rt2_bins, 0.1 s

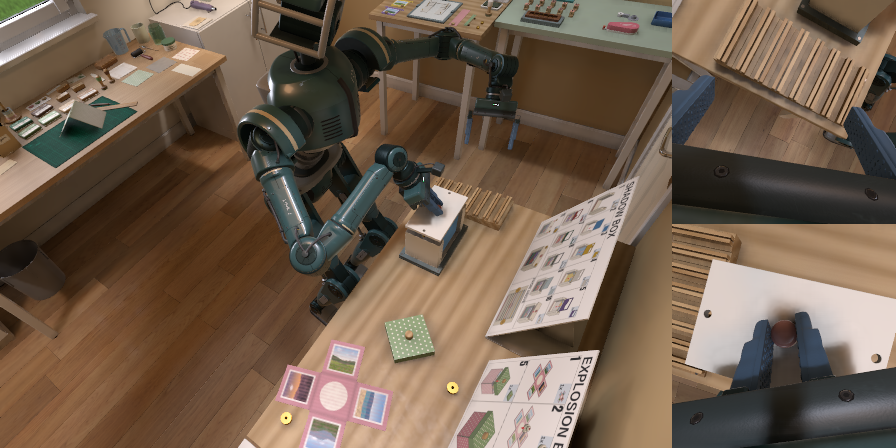R 450 -60 170, 51 26 -82, 45 -89 0, 20. L 466 228 180, 16 -54 -82, -96 -28 -1, 110. Base. Camera 729 -748 1011, -44 46 -77, 81 58 -12

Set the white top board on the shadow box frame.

0 128 128 128 128 128 129 255 128 128 128 128 128 128 0 128 128 128
